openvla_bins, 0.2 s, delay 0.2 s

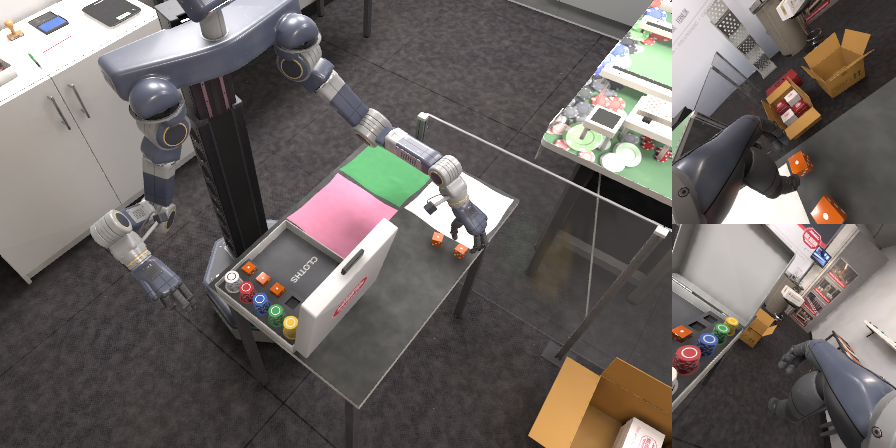R -372 187 1248, 22 71 67, 73 34 -59, 45, tips 15 16 125, 24 77 126, 7 77 126, -10 40 66, -21 39 59. L 370 52 1483, 2 60 80, -75 -52 41, 47, tips 15 -16 125, 24 -78 126, 6 -78 125, -10 -40 66, -21 -39 59. Base. Camera 1284, -2 -60 -80

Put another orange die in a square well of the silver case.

128 128 128 128 128 128 121 128 128 128 128 128 128 128 128 128 128 128 128 128 128 128 125 134 134 128 128 128 124 128 128 128 128 128 128 128 129 128 128 128 128 128 128 128 128 128 128
